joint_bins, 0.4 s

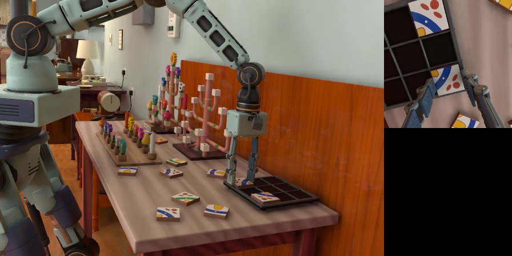R joints -13 60 -19 77 23 47 46, 621 20 42, -1 1 -100, -85 -52 0, 51. Torso joints 391. Camera 569 -1005 379, -9 98 -20, 99 10 6

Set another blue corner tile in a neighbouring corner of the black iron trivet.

129 128 129 128 128 129 127 122 128
